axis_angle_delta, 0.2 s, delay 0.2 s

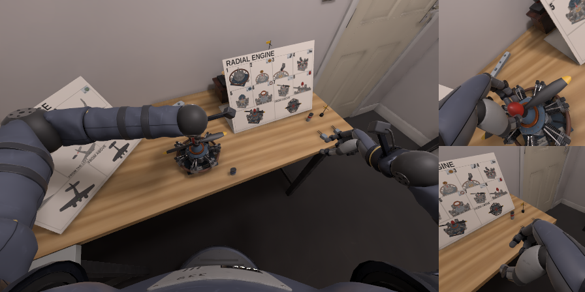R 448 -331 172, 35 51 -79, 82 -58 0, 21, tips 15 22 124, 15 72 125, 7 43 74, -10 40 66, -21 39 60. L 510 83 132, 0 0 -100, -94 -34 0, 22, tips 15 -29 124, 24 -65 125, 6 -66 125, -10 -40 65, -21 -39 59. Base. Head 0 54. Camera 123 0 625, 58 0 -81, 0 -100 0

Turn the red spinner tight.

right position: 0.0 0.0 0.0; gripper: 2.1; thumb: 0.0 0.0 0.0; index: 0.0 0.0 0.0; middle: 0.0 0.0 0.0; ring: 0.0 0.0 0.0; little: 0.1 0.0 0.0
left position: 0.1 0.0 0.0; rotation: 0.01 0.01 -1.00 36.6; gripper: 0.4; thumb: 0.5 -3.9 -1.9; index: -0.3 2.0 -0.8; middle: -0.1 2.0 -0.9; ring: 0.0 0.0 -0.4; little: 0.0 0.0 -0.3
base: 0.0 0.0 0.0
head: 0.1 0.0
